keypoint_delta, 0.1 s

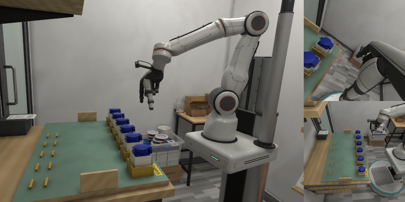R -18 229 1088, 0 100 0, -34 0 94, 100, tips 22 -16 175, 21 149 176, 9 62 106, -14 57 94, -30 56 84. Base. Camera 380, 1 19 98, 100 -5 0

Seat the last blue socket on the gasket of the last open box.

R494515505493484481537511459t500512501i500486502m500500500r500500500l500500499 B500500500
